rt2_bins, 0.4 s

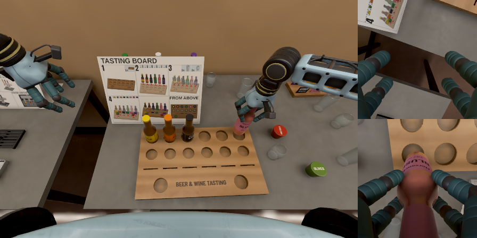R 446 -254 992, -1 0 -100, -3 100 0, 30, tips 19 -22 130, 19 23 131, -19 24 131, -19 -23 131. L 422 330 1125, 6 -18 -98, -94 -34 0, 61, tips 19 39 131, 19 -39 131, -19 -39 131, -19 39 131. Base. Head 0 57. Camera 124 0 1468, 54 0 -84, 0 -100 0

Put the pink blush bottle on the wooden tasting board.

0 121 165 117 128 128 128 222 128 128 128 128 128 128 128 128 128 128 128 128 128 129 128 128 128 128 114 128 128 128 128 128 128 128 128 128 128 128 128 128 128 128 128 128
